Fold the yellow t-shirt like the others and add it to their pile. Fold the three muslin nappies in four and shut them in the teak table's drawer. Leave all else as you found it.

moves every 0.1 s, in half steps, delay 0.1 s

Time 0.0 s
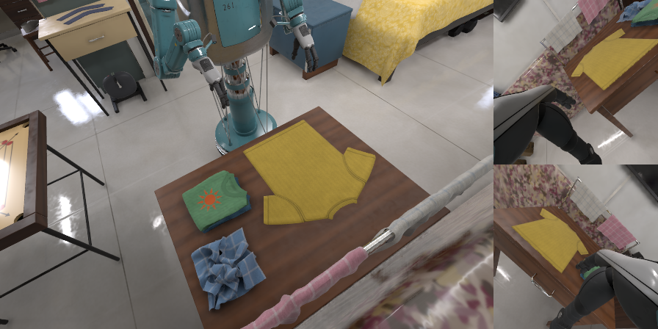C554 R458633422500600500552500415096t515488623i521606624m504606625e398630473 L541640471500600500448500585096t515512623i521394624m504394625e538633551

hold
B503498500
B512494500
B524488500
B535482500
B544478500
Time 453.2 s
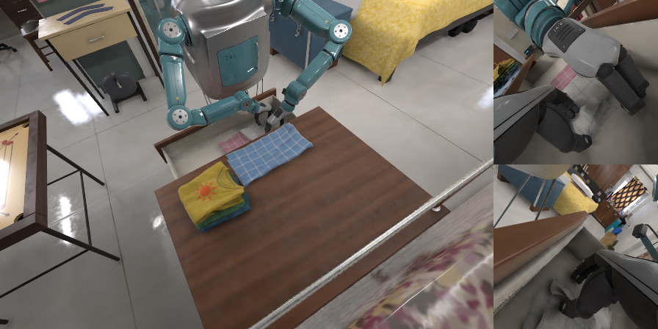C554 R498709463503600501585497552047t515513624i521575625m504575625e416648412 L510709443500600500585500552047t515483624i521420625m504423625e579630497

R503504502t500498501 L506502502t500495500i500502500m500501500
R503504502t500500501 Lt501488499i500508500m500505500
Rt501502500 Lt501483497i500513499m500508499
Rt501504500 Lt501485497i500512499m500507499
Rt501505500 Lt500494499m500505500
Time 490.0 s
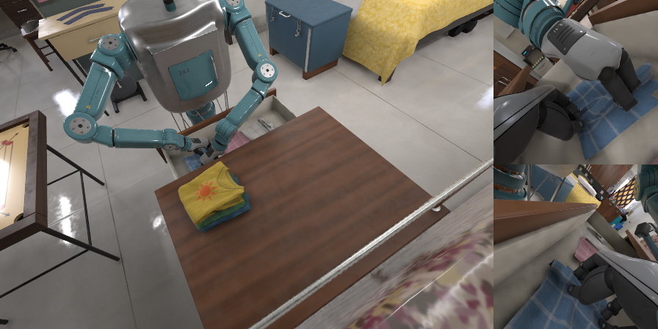C554 R425708413500600501585500552000t516544622i522558624m504560624e346624383 L437708393500600500586500552000t517455621i522442625m504442624e501641458

R498506499503500495500 L500506500
hold
R500502500
hold
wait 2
R500500500498500499500t502515493i499487495m500494498 Lt500486494i498513495m500505498
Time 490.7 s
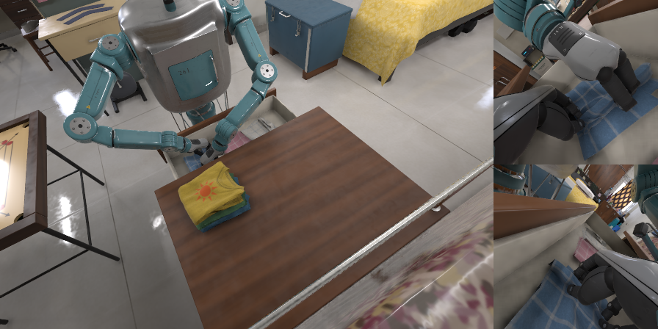C554 R425709413503600502585497552000t516544622i522558624m504560624e346624383 L437709393500600500586500552000t517455621i522442625m504442624e501642458

Rt500505498i499493498m500497499 Lt499496498i499507497m500502499
Rt499492502i499501501m500502501 L502504501t498509502i500499500m500496501
R502502501t499487503i499504501m500503501 L504504501t498514503i500496501m500495501
R503502502t499485502i500507501m500506501 L506504502t498516503i500493501m500493501
R505500503t500488501i500507500 L505502503t499515502i500494501
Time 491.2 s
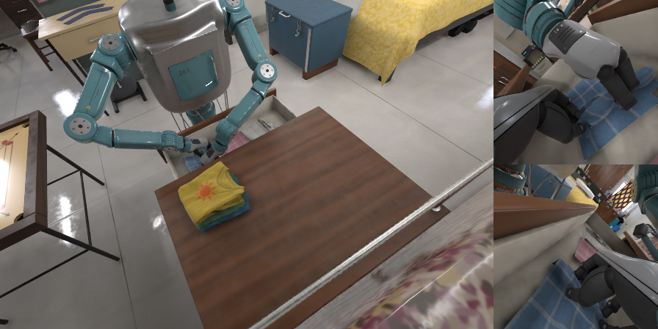C554 R425709413503600502585496552010t515536624i521560625m504562625e345625383 L437709393500600500586500552010t515464623i521440625m504439625e501642458

R505502503t500490501i500504500 L505502503t499513501i500493500m500495500
R505502503t500490501i500503500m500503500 L505502503t500512501i500494500
R503502502t500490500i500504500m500504500 L507502505t500511500i500493500m500496500
R503502502t500490500i500504500m500504500 L507502505t500509500i500494500m500496500
R505502503t501491500i500504500m500504500 L505504503t500509500m500495500
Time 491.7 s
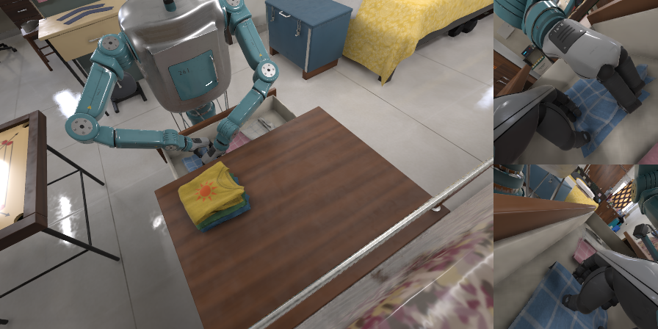C554 R427709414503600501585497552030t515523624i521568625m504568625e346625383 L438709394500600500586500552034t515480624i521430625m504432625e502642459

R506502502t501492500i500504500m500504500 L505502503t500506500i500497500m500495500
R504502501t501491500i500505500m500505500 L505502503t500507500i500495501m500494501
R504502501 L506502502t500505500m500494501
R505502503t501492500i500505500m500505500 L505502503t500505500i500494500m500495500
R505502503i500503500 L505502503t500499500i500494500m500496500
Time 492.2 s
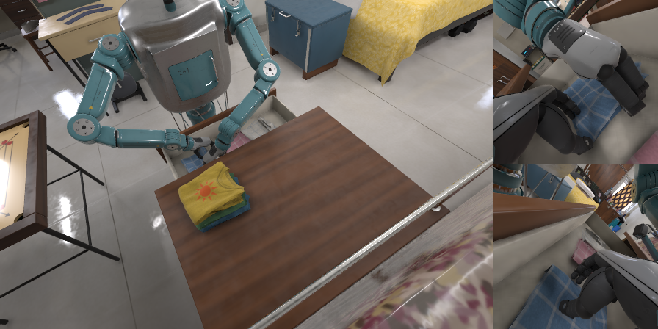C554 R428709415503600501585497552046t515514624i521575625m504574625e347626383 L440709395500600500586500552049t515488624i521424626m504424625e503642460

R503502502t501497501 L505502503t500496500m500497500
R503502502 L505502503t500493500i500503500m500501500
R503502502t500501501 Lt501487499i500510499m500505499
Rt500502500 Lt501480497i500516498m500508499
Rt500504500 Lt501483497i500514498m500508499
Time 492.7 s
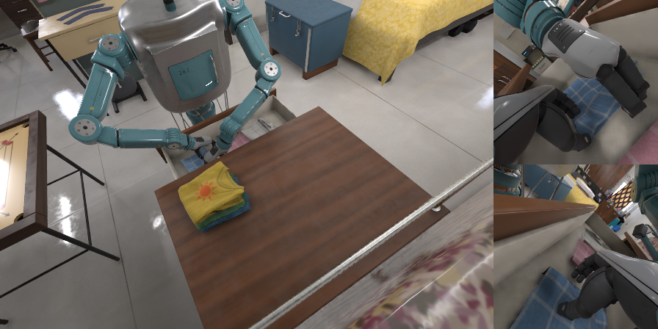C554 R429709416503600501585497552052t515510625i521577625m504578625e348627383 L441709396500600500586500552038t515479624i521427625m504425625e505642460

Rt500505500 Lt500493499i500507499m500506500
Rt500506500 Lt500500501m500505500
Rt500506500 Lt500504502i500500501
Rt500506500
Lt500503501m500502501
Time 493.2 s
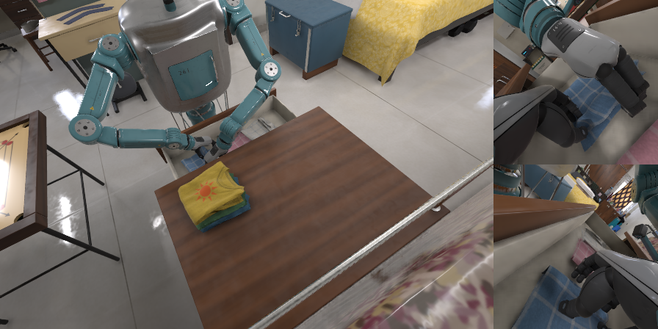C554 R429709416503600501585497552048t515515625i521577625m504578625e348627383 L441709396500600500586500552020t516470623i521437624m504433624e505642460

Rt501505500
hold
Lm500501500
Lt499502500m500501500
L502500501
R502494501500500500500t500502500 L502492501
R502484501 L500482500
R501472498500500500500t500500499 L498472499
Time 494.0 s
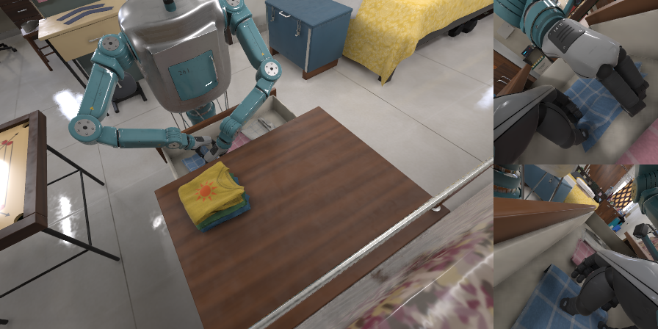C554 R429708416502600501585497552044t515519625i521577625m504578625e348627383 L441708396500600500586500552022t515473624i521437625m504435625e505642460

R500466500499500502500t500498500 L498466499t500505501i500492501m500493500e515480493
R500464500 L500464500t500511501i500486501m500487500
R500464500499500502500t500498500 L500464500
R502468501501500503500 L500470500
R502476501e505484493 L500476500
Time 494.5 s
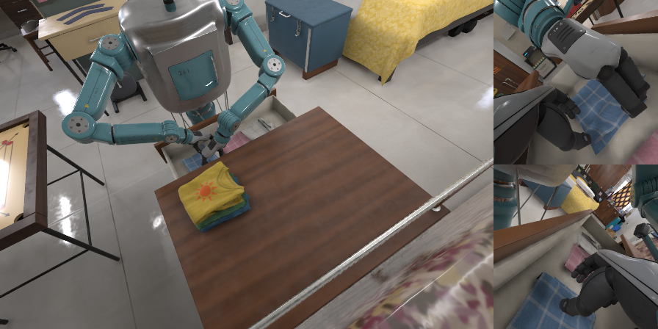C554 R429699416501600500585499552046t515517624i521577625m504578625e346623382 L441699396500600500586500552044t515482625i521424626m504424625e508638459

R501488498499500502500 L500486500
R500496500
L500500500
hold
hold
R500486500 L502486501
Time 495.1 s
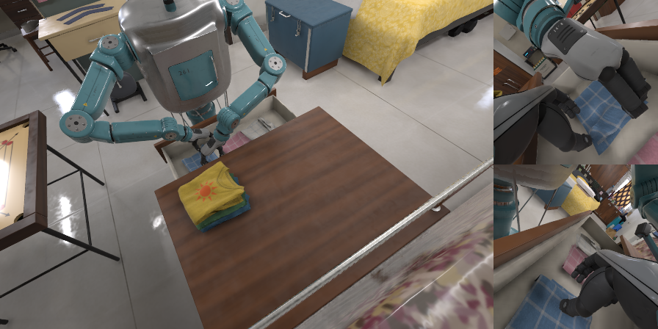C554 R429697416500600500585500552046t515516624i521577625m504578625e347621381 L441697396500600500586500552046t515483625i521423626m504423625e509636459

R500474500 L505470503
R500464500 L508460506
R502462501 L509458508
R503458502 L513454509
R503458502 L516450511
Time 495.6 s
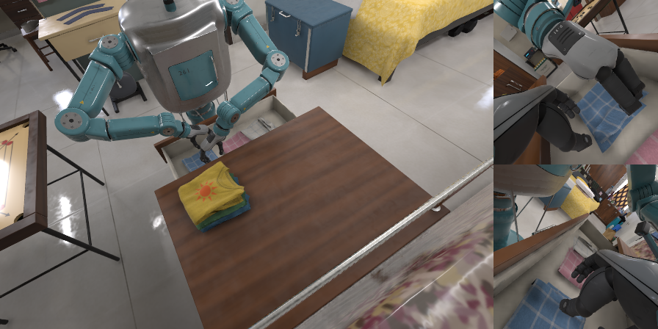C554 R429690416500600500585500552046t515516624i521577625m504578625e346618380 L442689397500600500586500552046t515483625i521423626m504423625e513633459

R504456501 L521448515
R506458502 L522448518500500500500
R507458505 L525448520
R507462505 L530446523e536466518
R509462504 L540442527
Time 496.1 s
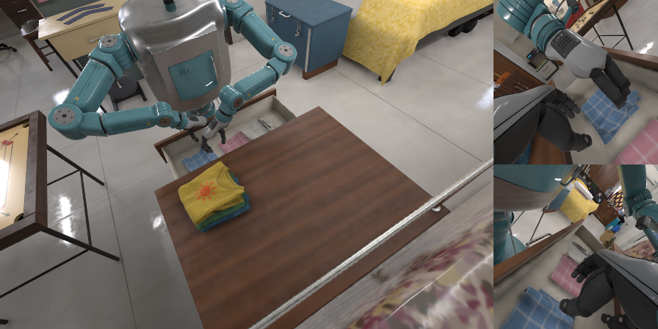C554 R431679416500600500585500552046t515516624i521577625m504578625e345613379 L448676401500600500586500552046t515483625i521423626m504423625e520627462

R513464506 L548442533
R519464508e521480490 L556442539
R520466509 L563442543
R522470510 L569444548
R524472511 L574448551
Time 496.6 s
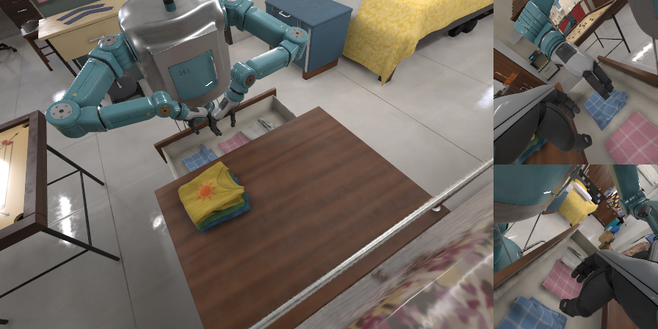C554 R434669418500600500585500552046t515516624i521577625m504578625e349609377 L461660410500600500585500552046t515483625i521423626m504423625e532618472

R524476511 L576454552
R524478511 L574464551
R524484511 L569474548
R524488511 L566480545e523478572
R522490510 L564486544
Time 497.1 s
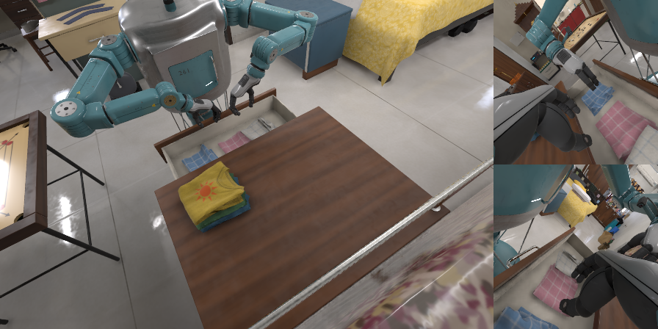C554 R441663421500600500585500552046t515516624i521577625m504578625e357607375 L481649423500600500586500552046t515483625i521423626m504423625e543612491

R519490511 L563486543
R519492511 L559488541
R520492509 L558490540
R520492509 L554492537
R518494510 L553494536
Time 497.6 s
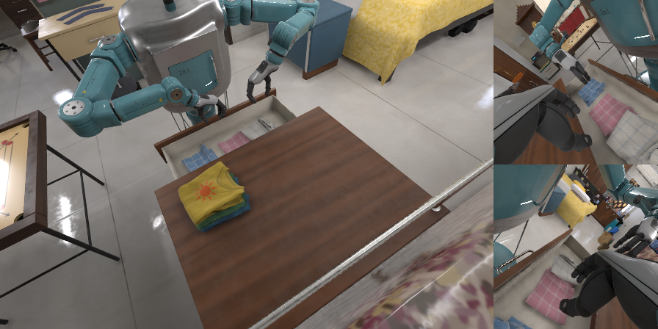C554 R446661424500600500585500552046t515516624i521577625m504578625e364606375 L497646434500600500586500552046t515483625i521423626m504423625e546608508

R518496510 L549494534
R516498509 L546496532
R514498507 L541498528
R514498507 L537498528
R513498506 L533498525
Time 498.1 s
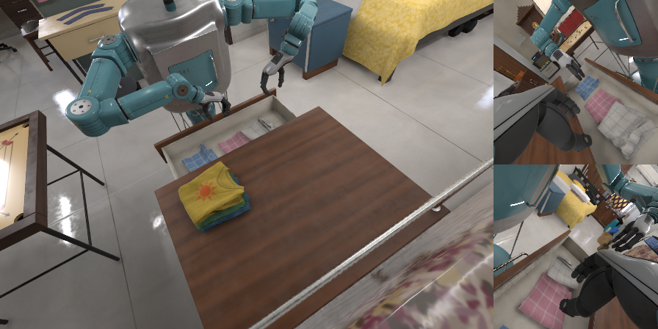C554 R451659426500600500585500552046t515516624i521577625m504578625e370606375 L510644442500600500586500552046t515483625i521423626m504423625e546606521

R511500505 L530500520
L516500511
R503500502 L507500505
R500500500
hold
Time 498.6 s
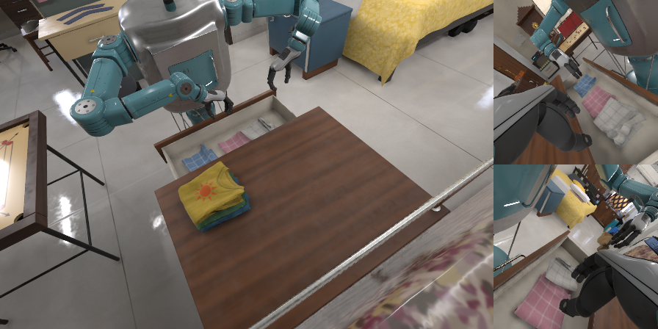C554 R453659427500600500585500552046t515516624i521577625m504578625e373606375 L516644446500600500586500552046t515483625i521423626m504423625e546605526

hold
B497502500
B487506500
B473513500
B461519500
B453523501
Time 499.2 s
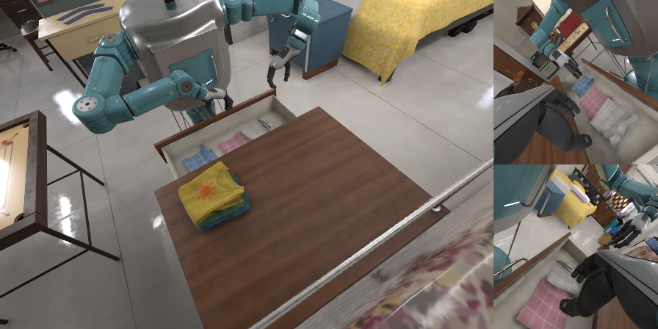C554 R452660433500600500585500552046t515516624i521577625m504578625e372607381 L515644452500600501586500552046t515483625i521423626m504423625e545605532

B449524501
B450524500
B455522500
B464518500
B476511500
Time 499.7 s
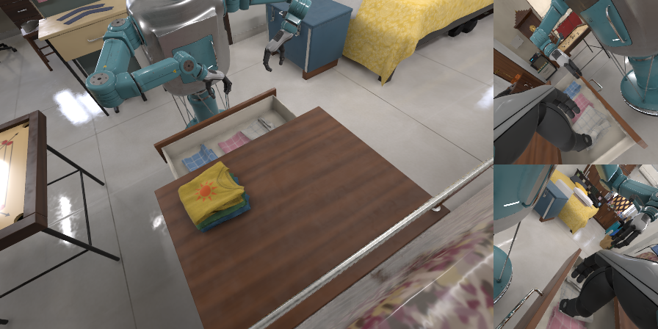C554 R450659463500600500585500552046t515516624i521577625m504578625e369606410 L513644482500600500586500552046t515483625i521423626m504423625e542605561

B490504500
hold
L501502496
hold
hold
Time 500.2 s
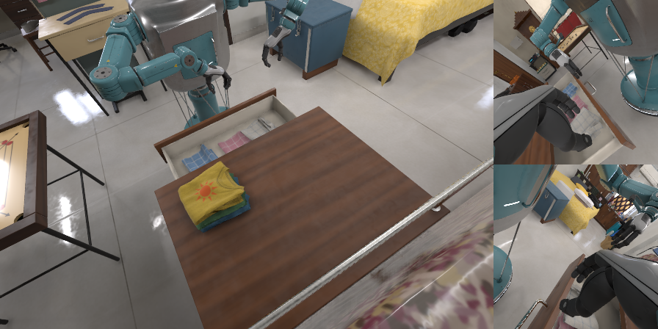C554 R449659469500600500585500552046t515516624i521577625m504578625e369607417 L512644489500600500586500552046t515483625i521423626m504423625e542605568

hold
hold
R494508501495500497500t500502500i500499500m500499500
R489518502492500494500t500508499i500495499m500497499
R483524503488500492500t500504500i500496500m500496500
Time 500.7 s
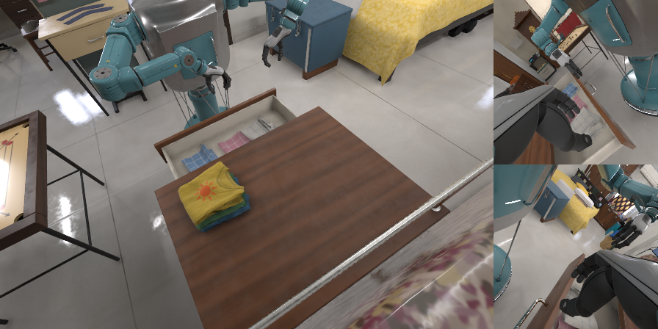C554 R448660469501600498585500552044t515517624i521576625m504577625e368607417 L512644489500600500585500552046t515483625i521423626m504423625e542605568

R483526503487500491500t500506500i500496500m500497500
R482530502484500491500t500500501i500500501
R482534502482500490500t500503500i500496500m500495500
R482536502481500489500t500503500i500495500
R480538501480500486500t500504500i500494500m500495500
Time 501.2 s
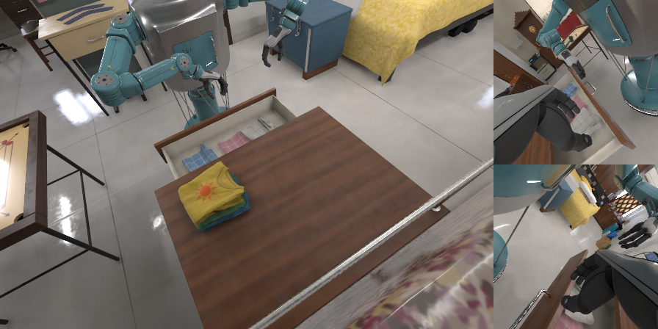C554 R444668470510598484585500552033t515523624i521571625m504571625e364613418 L512644489500600500586500552046t515483625i521423626m504423625e542605568

R481540499480500486500t500504500i500495500m500495500
R482544498480500486500t500504500i500495500m500495500
R485548494479500488500t500504500i500495500m500495500
R484550491479500488500t500506500i500495500m500495500
R484552491482500488500t500504500i500494500m500495500e469540520
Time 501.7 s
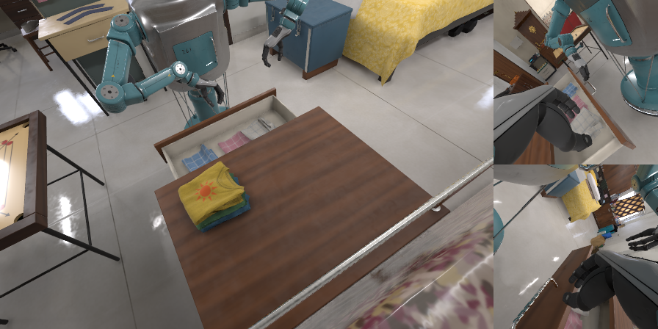C554 R440679468520592466585500552018t516530624i521562626m504563625e358624422 L512644489500600500585500552046t515483625i521423626m504423625e542605568

R484550491482500488500t499504500i500494500m500495500e468538522
R487546491481500489500t499504500i500494500m500495500e471536524
R490538493481500489500t500504500i500494500m500495500e477532523
R493526495485500490500t500505500i500494500m500495500
R499516494487500491500t500505500m500495500
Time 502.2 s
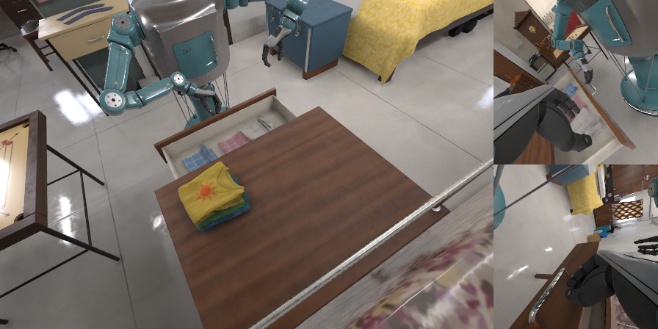C554 R437691466529583452585500552004t515536624i521554626m504555625e350634428 L512644489500600500585500552046t515483625i521423626m504423625e542604568

R503508492490500493500t500505500m500496500
R506504492493500495500t500505500
R508502488495500497500t501507498i500495498m500497499
R508500488495500497500t501513495i499491496m500495498
Rt501506498i499495498m500498499
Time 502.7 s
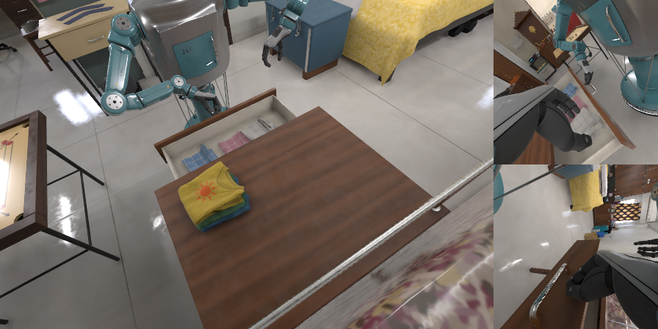C554 R438692463533577446585500552000t515542624i521551626m504550625e349637430 L512644489500600500585500552046t515483625i521423626m504423625e542605568

Rt501502499i499497499
Rt501502499i500497499
Ri500497499
hold
R502500497
R507500490498500499500
R509500484
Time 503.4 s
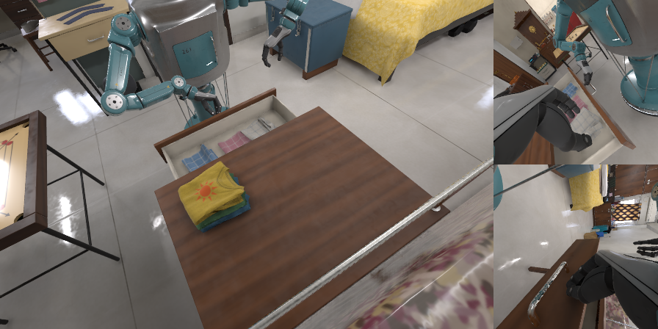C554 R439692462534577445585500552000t515541624i521551626m504549625e349637430 L512644489500600500586500552046t515483625i521423626m504423625e542605568

R511500481498500499500
R514500473496502499500
R517500465494502498500m500501501
R520500458492502497500t500503499
R522500454493502495500
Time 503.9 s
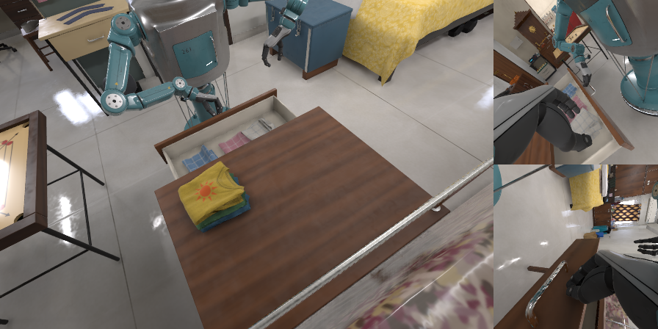C554 R440692460534576445585500553000t515541624i521551626m505547623e349636429 L512644489500600500586500552046t515483625i521423626m504423625e542605568

R522500454
R523500453492502497500
R523500453492502497500e511486488
R524500451492502497500
R525500449492502497500
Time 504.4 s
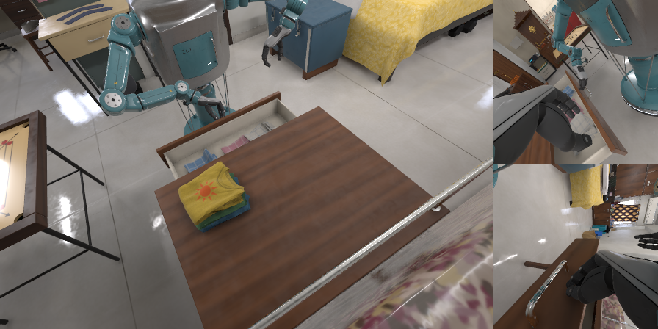C554 R444693453536574443585499553000t515541624i521551626m505547623e350635428 L512644489500600500585500552046t515483625i521423626m504423625e542605568

R526498448492502497500
R526498448
R527498446493502495500
R527498446
R529498444
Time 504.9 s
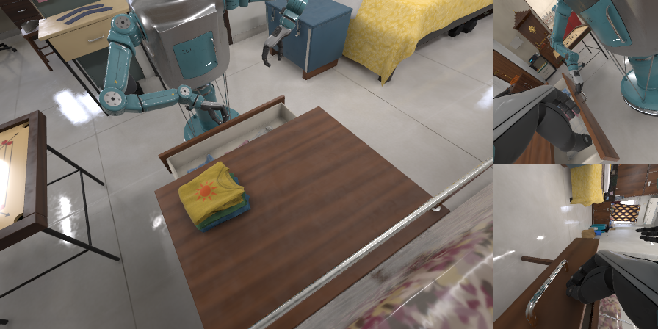C554 R449693445538571440585499553000t515541624i521551626m505547623e352633426 L512644489500600500585500552046t515483625i521423626m504423625e542605568

R529498444494502498500
R527498443
R527498443
R527496443t501504499i500497499e520480489
R528496442e520480489
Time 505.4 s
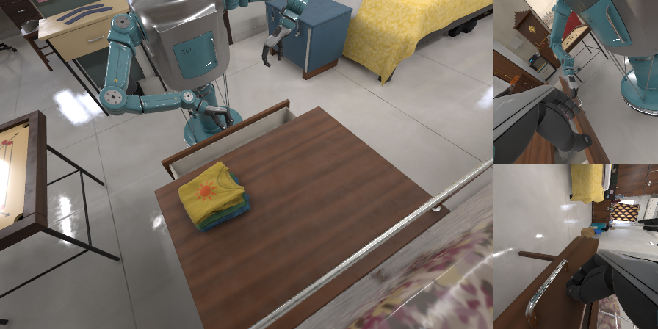C554 R455693436538570439585500553000t515540624i521551626m505547622e355631425 L512644489500600500585500552046t515483625i521423626m504423625e542605568

R529498444494502498500e518484491
R527498443e516488494
R526496445t500504499
R526496445
R527496446497502498500
